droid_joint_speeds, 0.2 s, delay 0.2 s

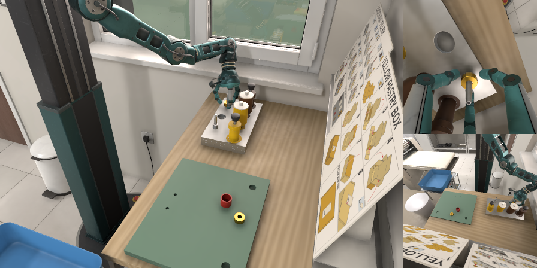R joints -61 44 43 -36 -105 -67, 371 396 64, -1 0 -100, -55 83 0, 45, tips 0 -31 152, 26 15 152, -27 16 152. Torso joints 780. Base. Camera 793 -720 810, -35 71 -61, 90 44 -1

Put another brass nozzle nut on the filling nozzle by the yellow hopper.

[-0.01, -0.19, 1.06, -0.24, -0.24, -1.12, 0.69, 0.000, 0.000, 0.000, 0.000, 0.000, 0.000, 0.000, 0.000, 0.000, 0.000, 0.000, 0.000, 0.00]
